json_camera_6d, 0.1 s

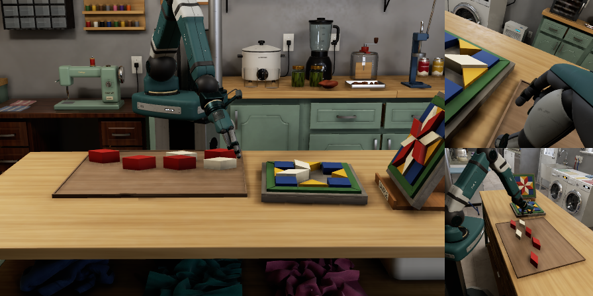R 46 10 1525, 41 89 18, -3 21 -98, 32, tips 15 14 125, 15 80 126, 6 43 74. Base. Camera 506, -1 -96 -27
{"arm": {"position": [0.046, 0.010, 1.525], "rotation": [0.911, -0.397, -0.110, -0.025, 0.213, -0.977], "gripper": 0.032, "thumb": [0.015, 0.014, 0.125], "index": [0.015, 0.080, 0.126], "middle": [0.006, 0.043, 0.074]}, "base": [0.000, 0.000, 0.000]}

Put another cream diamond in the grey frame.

{"arm": {"position": [-0.001, 0.005, 1.557], "rotation": [0.814, -0.486, -0.320, -0.232, 0.232, -0.944], "gripper": 0.033, "thumb": [0.015, 0.014, 0.125], "index": [0.015, 0.080, 0.126], "middle": [0.006, 0.043, 0.074]}, "base": [0.000, 0.000, 0.000]}
